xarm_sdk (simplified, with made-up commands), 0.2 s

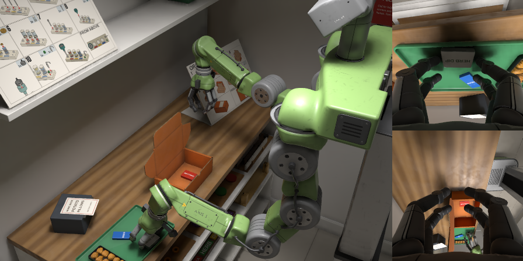R 587 -274 1073, -4 14 -99, -100 1 4, 24, tips 19 -20 147, 18 20 147, -18 20 147, -18 -20 147. L 510 256 888, 37 -5 -93, 15 99 1, 63, tips 19 39 147, 18 -39 147, -18 -39 147, -18 39 147. Base. Camera -94 1002 1961, 40 -72 -57, -87 -48 0
right.set_servo_cartesian([586.8, -274.0, 1073.3, 177.8, 7.7, -90.6])
right.set_gripper_position(164)
right.move_thumb(18.8, -20.3, 146.8)
right.move_index(18.4, 20.0, 146.7)
right.move_middle(-18.4, 20.0, 146.6)
right.move_ring(-18.4, -19.7, 146.7)
left.set_servo_cartesian([509.7, 255.8, 887.6, 179.7, 22.0, 171.2])
left.set_gripper_position(424)
left.move_thumb(18.9, 39.5, 146.7)
left.move_index(18.4, -39.4, 146.9)
left.move_middle(-18.4, -39.3, 146.8)
left.move_ring(-18.4, 39.2, 146.7)
base.move(0.0, 0.0, 0.0)

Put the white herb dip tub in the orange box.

right.set_servo_cartesian([586.4, -274.2, 1073.4, 177.9, 7.8, -90.6])
right.set_gripper_position(162)
right.move_thumb(18.7, -20.3, 147.1)
right.move_index(18.4, 20.4, 147.0)
right.move_middle(-18.4, 19.7, 146.9)
right.move_ring(-18.4, -20.0, 146.8)
left.set_servo_cartesian([509.5, 255.4, 884.6, 179.6, 22.1, 171.3])
left.set_gripper_position(427)
left.move_thumb(18.9, 39.7, 146.7)
left.move_index(18.4, -39.7, 146.9)
left.move_middle(-18.4, -39.6, 146.8)
base.move(-0.1, -0.1, 0.0)
